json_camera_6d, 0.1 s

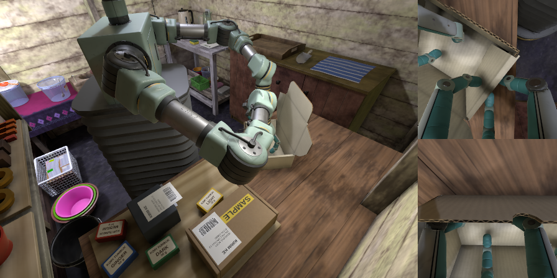R 219 52 799, 19 73 66, 45 -66 60, 50, tips 0 -35 146, 26 14 145, -31 17 147. L 230 -62 876, 8 86 51, -88 -17 44, 30, tips 0 27 142, 17 -10 140, -21 -8 140. Base. Camera 1435, -6 -73 -68
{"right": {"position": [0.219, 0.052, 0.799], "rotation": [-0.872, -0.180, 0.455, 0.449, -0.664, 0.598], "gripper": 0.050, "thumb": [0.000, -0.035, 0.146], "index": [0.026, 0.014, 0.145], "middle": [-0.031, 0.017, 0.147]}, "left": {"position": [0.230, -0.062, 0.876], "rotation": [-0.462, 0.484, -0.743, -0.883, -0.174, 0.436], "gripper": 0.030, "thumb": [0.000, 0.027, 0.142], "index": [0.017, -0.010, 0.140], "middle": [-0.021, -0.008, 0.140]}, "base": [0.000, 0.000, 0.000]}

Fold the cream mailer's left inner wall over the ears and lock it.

{"right": {"position": [0.220, 0.060, 0.806], "rotation": [-0.872, -0.182, 0.454, 0.446, -0.678, 0.585], "gripper": 0.054, "thumb": [0.000, -0.034, 0.146], "index": [0.030, 0.018, 0.146], "middle": [-0.031, 0.017, 0.147]}, "left": {"position": [0.231, -0.055, 0.881], "rotation": [-0.459, 0.510, -0.728, -0.885, -0.194, 0.422], "gripper": 0.013, "thumb": [0.000, 0.022, 0.143], "index": [0.013, -0.007, 0.141], "middle": [-0.017, -0.010, 0.141]}, "base": [0.000, 0.000, -0.001]}
